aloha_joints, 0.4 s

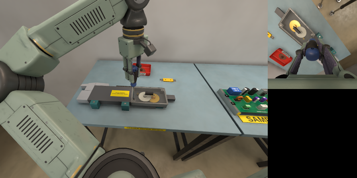R joints -44 113 53 111 52 111 72, 546 -118 214, -1 0 -100, -42 91 0, 31. Torso joints 587. Base. Head -17 45. Camera 233 -24 459, 68 -21 -71, -29 -96 0
[-0.767, 1.980, 0.933, 1.939, 0.906, 1.944, 1.262, 0.25, 0.587, 0.000, 0.000, 0.000, -0.296, 0.786]

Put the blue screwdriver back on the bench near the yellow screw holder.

[-0.777, 2.017, 0.934, 1.918, 0.886, 1.942, 1.182, 0.00, 0.587, 0.000, 0.000, 0.000, -0.296, 0.785]
